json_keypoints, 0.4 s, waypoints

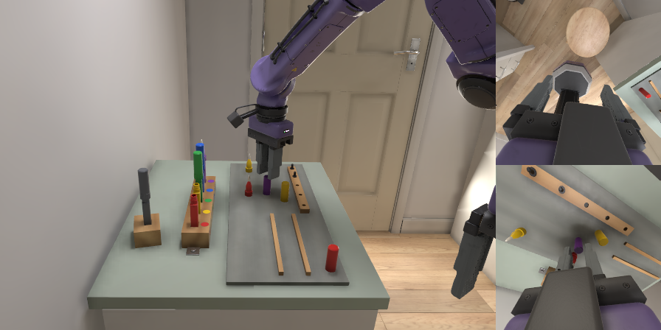R 338 -549 68, 0 0 -100, -9 100 0, 26. L 475 -6 165, 0 0 -100, 0 -100 0, 94. Camera 834 57 421, -54 -74 -40, -82 58 3
{"right": {"points": [337.9, -549.3, 187.5, 339.7, -572.5, 67.5, 335.6, -526.2, 67.5]}, "left": {"points": [474.5, -6.3, 285.2, 474.5, -63.4, 165.2, 474.5, 50.6, 165.2]}}

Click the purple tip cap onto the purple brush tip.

{"right": {"points": [337.3, -549.9, 165.5, 339.4, -572.6, 45.4, 335.4, -526.3, 45.6]}, "left": {"points": [474.7, -7.0, 285.6, 475.3, -64.0, 165.6, 474.1, 50.0, 165.6]}}
